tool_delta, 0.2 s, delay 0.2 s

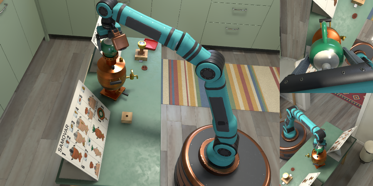R -127 822 1050, 0 100 -1, 90 0 44, 102. Base. Camera 1194, 3 75 66, 100 -4 0

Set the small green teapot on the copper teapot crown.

R500500512500500500490 B500500500
